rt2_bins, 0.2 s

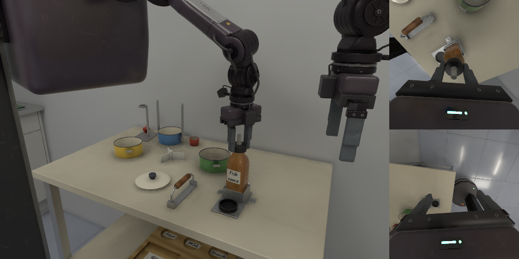R 374 -338 303, 0 0 -100, -85 -53 0, 110. L 470 -43 174, 0 0 -100, 97 -25 0, 43. Base. Camera -115 -494 478, 63 70 -33, 74 -67 0

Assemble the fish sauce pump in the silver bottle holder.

0 128 128 128 128 128 128 0 128 128 127 127 128 49 169 128 128 128
